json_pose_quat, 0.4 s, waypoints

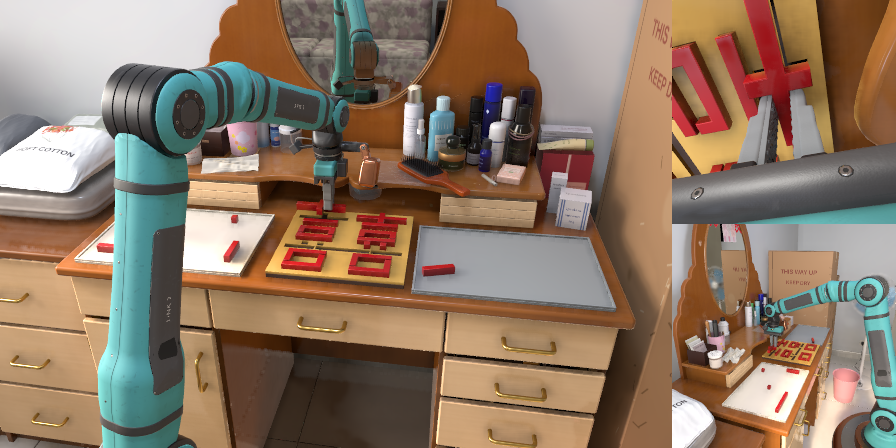R 713 -223 60, 0 0 -100, 100 -5 0, 13. Camera -555 -415 696, 87 12 -48, 13 -99 -2
{"arm": {"position": [0.713, -0.223, 0.060], "rotation": [0.003, -0.726, -0.688, 0.000], "gripper": 0.013}}

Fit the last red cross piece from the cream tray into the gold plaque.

{"arm": {"position": [0.713, -0.228, 0.056], "rotation": [0.000, -0.726, -0.688, 0.002], "gripper": 0.000}}
